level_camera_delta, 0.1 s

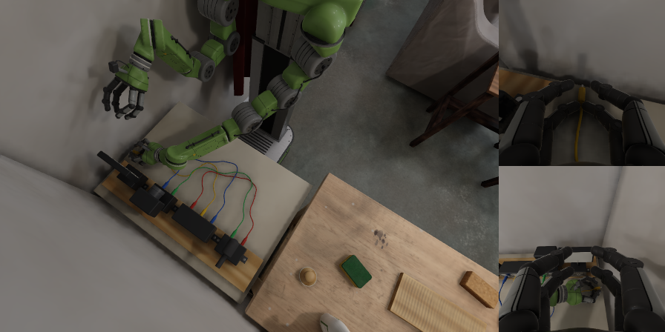R -381 663 426, -49 50 -71, -83 0 56, 27, tips 18 -21 146, 18 21 146, -18 21 147, -18 -21 147. L -444 980 429, -82 49 30, 34 0 94, 23, tips 18 19 146, 18 -19 147, -18 -10 144, -18 8 144. Base. Camera 1007, 4 93 35, 100 -4 0

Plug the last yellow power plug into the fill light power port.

R500500500500500500499m500500500r500499500 L500500500500500500503t500501500i500498500m500518491r500482490 B500500500
